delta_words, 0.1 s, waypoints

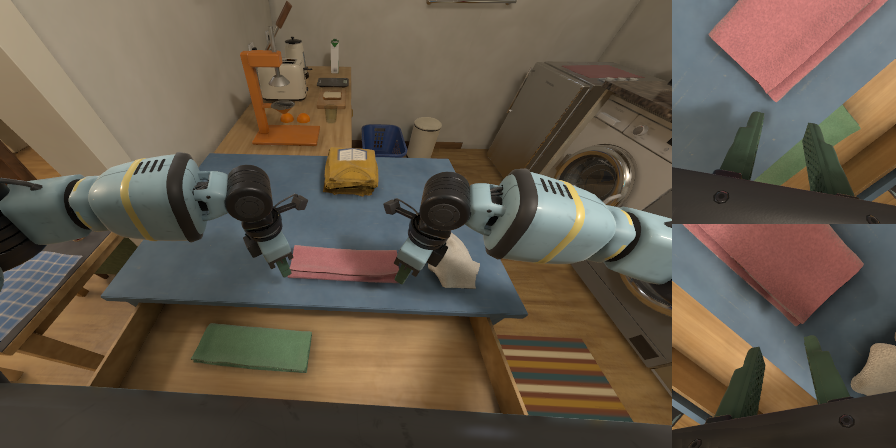R 154 451 265, -8 100 -1, 60 6 80, 37. L -123 450 282, 8 100 -1, 50 -5 -86, 36. Base. Head 3 48. Camera 1332, 0 74 67, 100 0 0

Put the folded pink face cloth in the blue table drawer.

R right 2 away 3 cw 4 close 1 L up 2 away 3 tipnear 1 ccw 4 B500500500 E501500
